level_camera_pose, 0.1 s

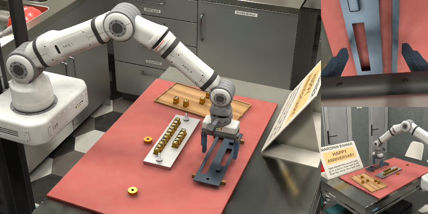R 174 1063 1412, 0 100 -1, -93 0 37, 94. Base. Camera 1982, -1 53 85, 100 2 0
R543766603500600499407500537094 B500500500

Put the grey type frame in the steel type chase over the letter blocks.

R543768603500600499407500537092
